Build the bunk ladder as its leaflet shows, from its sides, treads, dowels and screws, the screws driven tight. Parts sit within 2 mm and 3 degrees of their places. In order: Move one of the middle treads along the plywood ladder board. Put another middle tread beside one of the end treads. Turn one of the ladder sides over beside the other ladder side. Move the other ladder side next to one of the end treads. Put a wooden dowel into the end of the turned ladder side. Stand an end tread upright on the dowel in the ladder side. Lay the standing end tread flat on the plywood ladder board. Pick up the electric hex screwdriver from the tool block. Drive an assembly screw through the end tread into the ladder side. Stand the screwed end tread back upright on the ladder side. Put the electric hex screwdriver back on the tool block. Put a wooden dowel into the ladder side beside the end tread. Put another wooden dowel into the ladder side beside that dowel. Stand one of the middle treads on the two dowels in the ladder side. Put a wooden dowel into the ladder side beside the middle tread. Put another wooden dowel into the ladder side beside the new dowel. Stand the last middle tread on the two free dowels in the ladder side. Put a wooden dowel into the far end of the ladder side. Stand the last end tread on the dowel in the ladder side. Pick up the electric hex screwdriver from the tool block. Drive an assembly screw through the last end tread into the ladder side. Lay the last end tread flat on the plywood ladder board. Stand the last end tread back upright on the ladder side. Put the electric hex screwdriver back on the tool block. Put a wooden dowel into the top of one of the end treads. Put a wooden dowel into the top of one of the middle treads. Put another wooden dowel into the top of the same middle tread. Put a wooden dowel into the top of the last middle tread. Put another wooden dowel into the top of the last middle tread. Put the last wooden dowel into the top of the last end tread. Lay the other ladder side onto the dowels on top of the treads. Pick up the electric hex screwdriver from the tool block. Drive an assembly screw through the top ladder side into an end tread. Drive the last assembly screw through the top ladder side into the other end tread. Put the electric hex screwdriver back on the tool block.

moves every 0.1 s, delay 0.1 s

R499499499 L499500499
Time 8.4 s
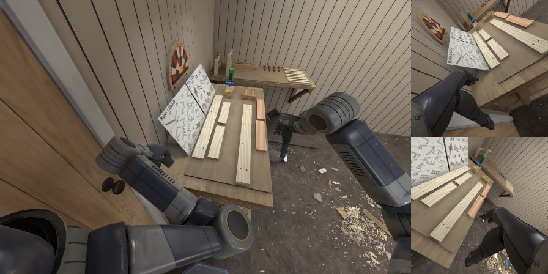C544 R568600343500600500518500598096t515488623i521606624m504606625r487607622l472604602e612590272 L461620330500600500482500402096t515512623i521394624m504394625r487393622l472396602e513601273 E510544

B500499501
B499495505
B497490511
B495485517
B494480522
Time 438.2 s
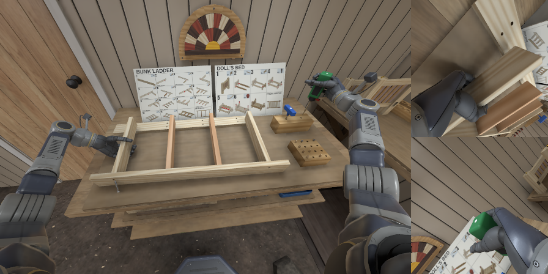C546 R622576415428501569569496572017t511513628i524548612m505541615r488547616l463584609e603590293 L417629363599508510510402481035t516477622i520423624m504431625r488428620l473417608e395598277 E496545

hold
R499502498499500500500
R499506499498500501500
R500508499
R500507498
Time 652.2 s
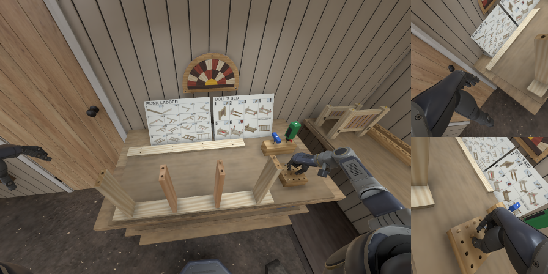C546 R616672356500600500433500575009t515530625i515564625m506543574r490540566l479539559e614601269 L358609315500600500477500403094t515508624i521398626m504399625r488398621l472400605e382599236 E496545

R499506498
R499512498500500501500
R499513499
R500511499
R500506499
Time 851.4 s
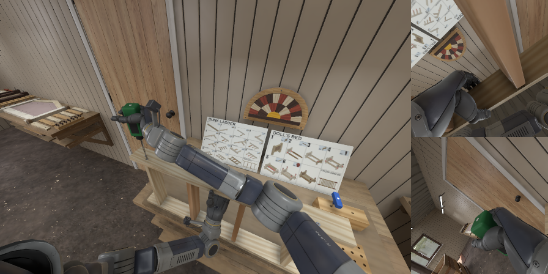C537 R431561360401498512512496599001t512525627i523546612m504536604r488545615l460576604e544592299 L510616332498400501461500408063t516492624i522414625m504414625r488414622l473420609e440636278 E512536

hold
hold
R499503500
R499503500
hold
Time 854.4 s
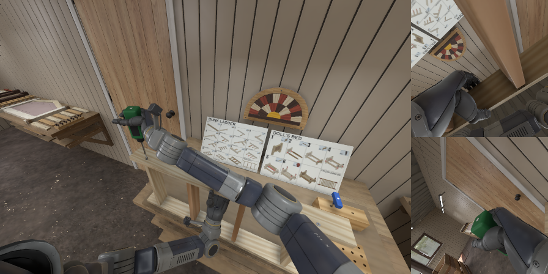C537 R431563360401498511511496599001t512525627i523546612m504536604r488545615l458574601e544593298 L510616332498400501461500408063t516492624i521414625m504414625r488414622l473420609e440636278 E512536

Rl499499498
R500502501l499499498
Rl499499498
Rl499499498
R500503500
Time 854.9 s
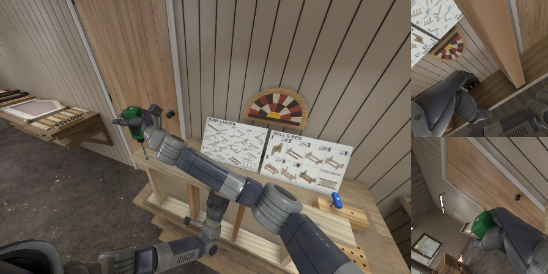C537 R431564360401498511511496599001t512525627i523546612m504536604r488545615l457572599e544593298 L510616332498400501461500408063t516492624i522414625m504414625r488414622l473420609e440636278 E512536

hold
R500503501
hold
hold
R500504501
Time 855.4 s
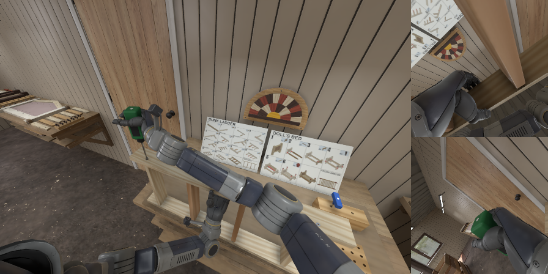C537 R431564360401498511511496599001t512525627i523546612m504536604r488545615l456571597e545593299 L510616332498400501461500408063t516492624i522414625m504414625r488414622l473420609e440636278 E512536

hold
hold
hold
R499504501
hold
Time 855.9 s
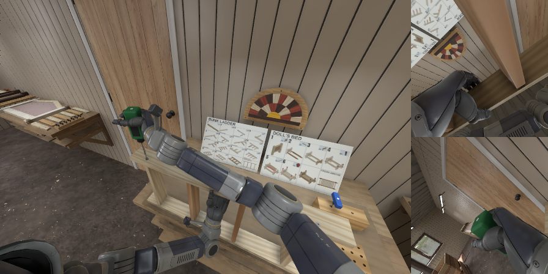C537 R430564360401498511511496599001t512525627i523546612m504536604r488545615l456571597e544593299 L510616332498400501461500408063t516492624i522414625m504414625r488414622l473420609e440636278 E512536

hold
R500504501
hold
hold
hold
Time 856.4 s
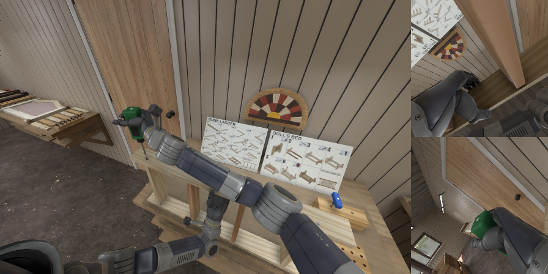C537 R430564360401498511511496599001t512525627i523546612m504536604r488545615l456571597e544593299 L510616332498400501461500408063t516492624i522414625m504414625r488414622l473420609e440636278 E512536

hold
hold
hold
hold
hold
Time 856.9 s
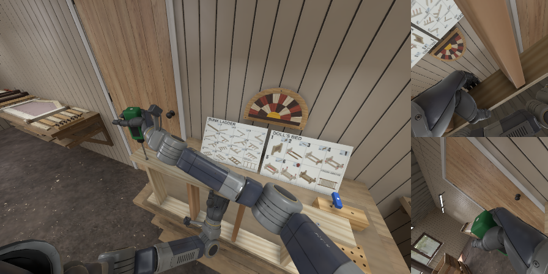C537 R430564360401498511511496599001t512525627i523546612m504536604r488545615l456571597e544593298 L510616332498400501461500408063t516492624i522414625m504414625r488414622l473420609e440636278 E512536

hold
hold
hold
hold
hold
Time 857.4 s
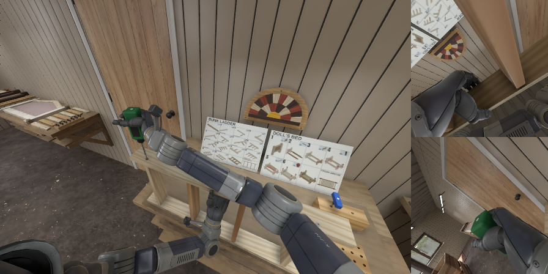C537 R430564360401498511511496599001t512525627i523546612m504536604r488545615l456571597e544593298 L510616332498400501461500408063t516492624i522414625m504414625r488414622l473420609e440636278 E512536

hold
hold
hold
hold
Lt505437473i498537491m501520495r499508499
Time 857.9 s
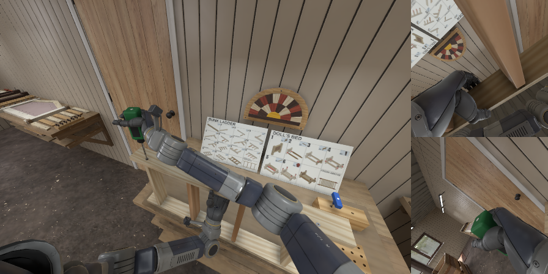C537 R430564360401498511511496599001t512525627i523546612m504536604r488545615l456571597e544593298 L510616332498400501461500408063t516492624i522414625m504414625r488414622l473420609e440636278 E512536

hold
hold
hold
hold
hold
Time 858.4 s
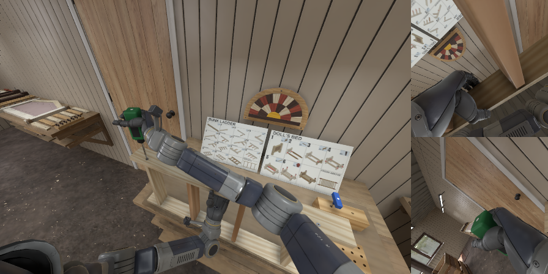C537 R430565360401498511511496599001t512525627i523546612m504536604r488545615l456571597e545593298 L510616332498400501462500408063t515492624i520414625m504414625r487414621l473420609e440636278 E512536

hold
hold
R500502500
hold
R500503500
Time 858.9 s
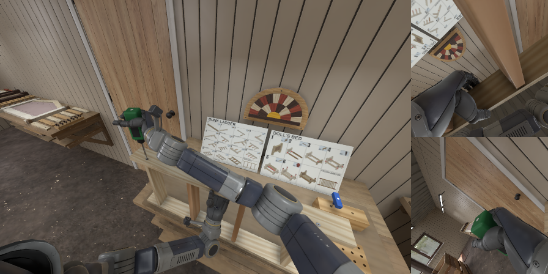C537 R430565360401498511511496599001t512525627i523546612m504536604r488544615l456571597e545593298 L510616332498400501462500408063t515492624i520414625m504414625r487414621l473420609e440636278 E512536

R500504501500504503500
R499504501
R499505501500504503500
R499506501
R499507501
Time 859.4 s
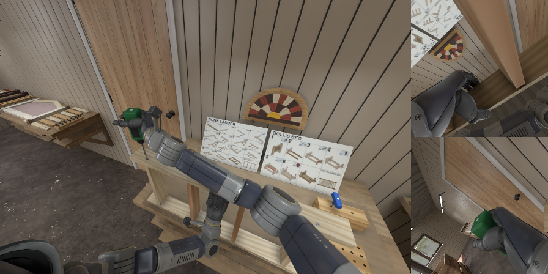C537 R430565360401498512512496599001t512525627i523546612m504535604r489544615l456571597e544594298 L510616333498400501462500408063t515492624i520414625m504414625r487414621l473420609e440636278 E512536

R498507501500504504500
hold
R499508502
hold
hold
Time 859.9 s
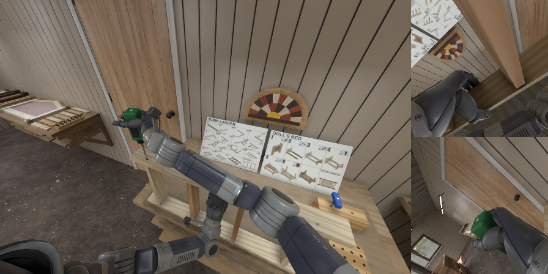C537 R430565360401498513513496599001t512525627i523546612m504535604r489544615l456571597e543595298 L510616333498400501462500408063t515492624i520414625m504414625r487414621l473420609e440636279 E512536

R499508502
hold
Lt504437473m501520496r501508500
R499508502
hold
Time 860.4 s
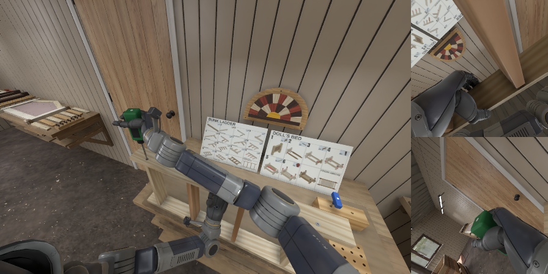C537 R430565360401498512513496599001t512525627i523546612m504535604r489544615l456571597e543595298 L510616333498400501462500408063t515492624i520414625m504414625r487414622l473420609e440636279 E512536

R499508502
hold
R499508502
hold
R499509502
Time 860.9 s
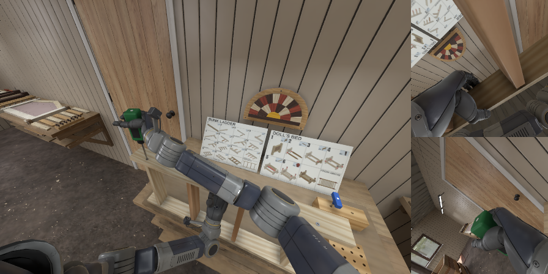C537 R430565361401498512512496599001t512525627i523546612m504535604r489544615l456571597e543595298 L510616333498400501462500408063t515492624i520414625m504414625r487414622l473420609e440636279 E512536

hold
hold
hold
R499508502
hold
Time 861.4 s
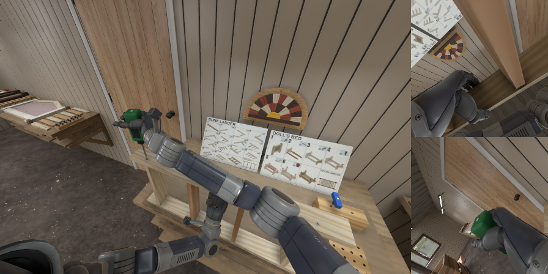C537 R430566361401498512512496599001t512525627i523546612m504535603r489544615l456571597e543595298 L510616333498400501462500408063t515492624i520414625m504414625r487414622l473420609e440636279 E512536

R499508501
hold
R499508502
hold
hold
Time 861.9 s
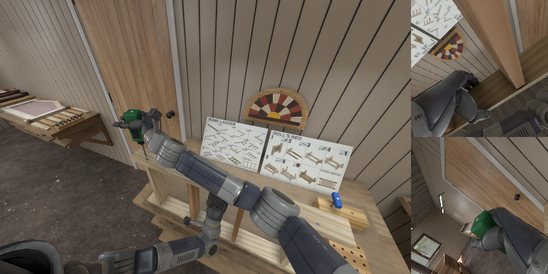C537 R430566360401498512512495599001t512524627i523546612m504535603r489544615l456571597e543595298 L510616333498400501462500408063t515492624i520414625m504414625r487414622l473420609e440636279 E512536

R500508502
hold
hold
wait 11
R499507502499503503500
R499506501499502503500
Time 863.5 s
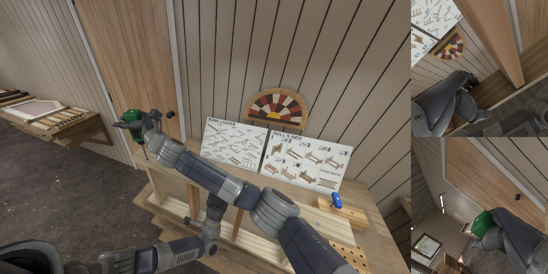C537 R430566360401498510511495599001t512524627i523546612m504535603r489544615l456571597e544595298 L510616333498400501462500408063t515492624i520414625m504414625r487414622l473420609e440636279 E512536

R499504500500500503500
R500502498500497502500
R500499497500495502500
R500497496500494502500
R501493497500495502500 L501497498t504437474i501537492m500520496
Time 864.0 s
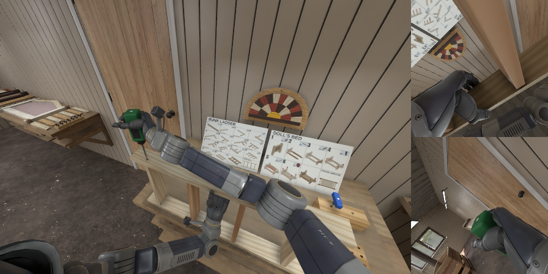C537 R430566359400499502502496600001t512525627i523546612m504535603r489544615l456571597e548589300 L510616332498400501461500408063t515492624i520414625m504414625r487414622l473420609e440636278 E512536

R501489497501497501500
R501483497501498501500
R503480497
R513480498500502499500e513478505
R524484499500503496500
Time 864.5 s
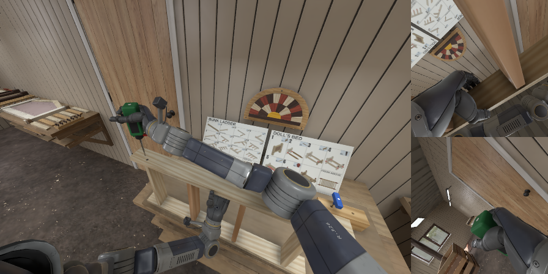C537 R432558358400498500500496600001t512525627i523546612m504535603r489544615l456571597e552580302 L510616332498400501461500408063t515492624i521414625m504414625r487414622l473420609e440636277 E512536

R538490501499505493500
R549497501499506491500
R554502500499507490500e549474495
R555504500499507491500e547475491
R554505500499506491500
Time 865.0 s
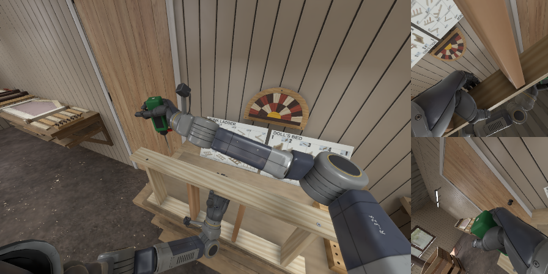C537 R456558360401513511511497599001t512525627i523546612m504535603r489544615l456571597e575568300 L510616332498400501461500408063t515492624i521414625m504414625r487414622l473420609e440636277 E512536

R553506501500506492500
R553507500500506492500e541488482
R553509500500506493500e538486480
R553509499501506494500e538489477
R553511499501506494500e535494476
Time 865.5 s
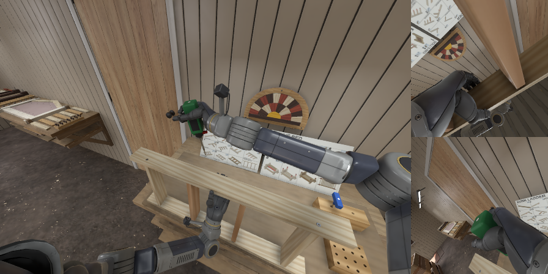C537 R488563362406525524523495597001t512525627i523546612m504535603r489544615l456571597e596562291 L510616332498400501461500408063t515492624i521414625m504414625r487414622l473420609e440636277 E512536

R552511499501506495500e532496475
R552512498501506496500e532498472
R551512497501506496500e528499472
R551513497501506496500e526502471
R551513497502506497500e524505470
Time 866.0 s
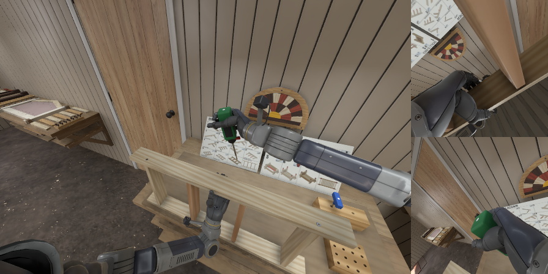C537 R513570362411531534533491594001t512525627i523546612m504535603r489544615l456571597e613563275 L510616332498400501461500408063t515492624i521414625m504414625r487414622l473420609e440636277 E512536

R551514497502506497500
R551514497502506497500
R550514496502506498500
R551515495502506499500e516508466
R551516494502506499500
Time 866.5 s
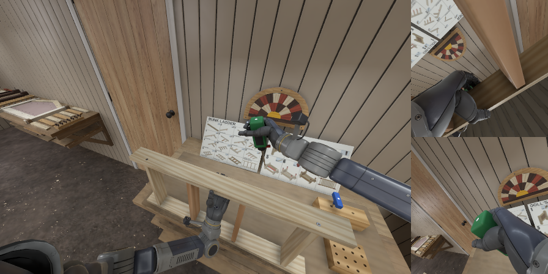C537 R544579362417532547544486588001t512525627i523546612m504535603r489544615l456571597e624570257 L510616332498400501461500408063t515492624i521414625m504414625r487414622l473420609e439636277 E512536

R550515494502506499500
R550515494502506499500
R550515494503506500500
R550516494503506500500
R550516493503506501500
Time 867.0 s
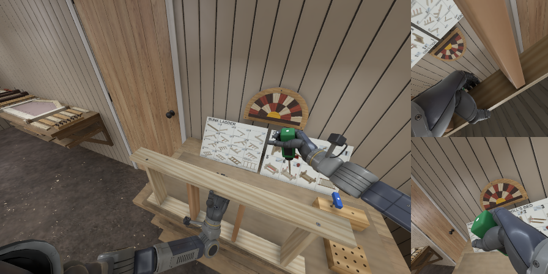C537 R569587360422529556553482583001t512525627i523546612m504535603r489544615l456571597e629578239 L510616332498400501461500408063t515492624i521414625m504414625r488414622l473420609e439636278 E512536

R550516493502507501500
R550516492502507501500
R549516492503507501500
R549516492503507502500
R549516491503507502500
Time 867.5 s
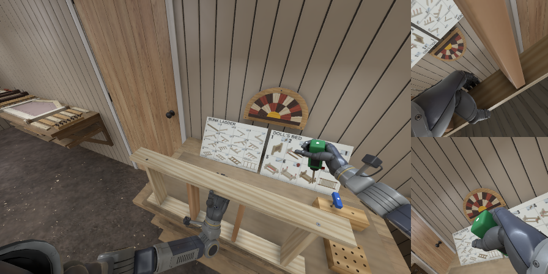C537 R597597357430523567564480574001t512525627i523546612m504535603r489544615l456571597e628585227 L510616332498400501461500408063t515492624i521414625m504414625r488414622l473420609e439636278 E512536

R550516491503508503500e495517488
R549517491503508503500e494519492
R549517492503508504500e495515496
R549517492503509504500e495514498
R548517491503509504500e495514501
